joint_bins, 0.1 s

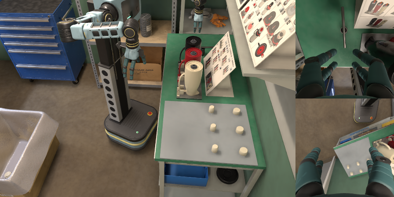R joints 8 105 3 111 -72 96 111, 381 -418 492, 0 0 -100, 0 100 0, 112, tips 19 -66 131, 19 66 131, -19 66 131, -19 -66 131. L joints 69 83 -91 99 -96 69 -51, 405 449 241, 0 0 -100, 37 -93 0, 36, tips 18 26 131, 19 -26 131, -19 -26 131, -19 26 131. Torso joints 910. Base. Camera 922 -1223 1284, -35 59 -72, 88 47 -4

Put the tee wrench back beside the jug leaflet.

128 128 128 128 128 128 128 255 128 128 128 128 128 128 128 128 128 128 128 128 128 128 128 128 128 128 128 84 128 128 128 128 128 128 128 128 128 128 128 128 128 128 128 128
